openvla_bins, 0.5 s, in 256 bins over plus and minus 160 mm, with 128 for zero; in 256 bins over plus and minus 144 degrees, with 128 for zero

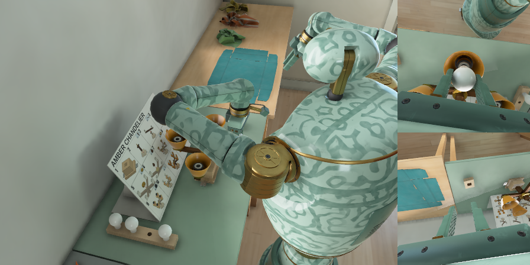R 364 -281 1409, -45 63 64, -14 65 -74, 31. L 142 22 1236, 3 76 65, -38 61 -69, 43. Base. Camera 1047, -3 -76 -66

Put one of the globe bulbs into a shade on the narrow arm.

128 128 128 128 128 128 72 128 130 129 128 132 131 76 128 128 128
